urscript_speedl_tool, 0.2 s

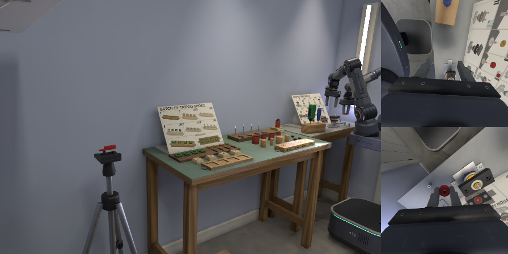R 1350 425 2432, 0 100 0, -100 0 -3, 25. L 1158 341 2316, 0 100 1, -50 -1 87, 67. Base. Camera 548, 0 23 97, 100 -2 0

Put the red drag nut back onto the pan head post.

speedl(in_tool([0.012, 0.161, -0.052, 0.02, 0.01, -1.28]), a=5) # right
rq_move(218) # right
speedl(in_tool([0.242, -0.031, -0.074, 0.00, -0.01, 0.11]), a=5) # left
rq_move(101) # left
set_base([0.000, 0.000, 0.00])
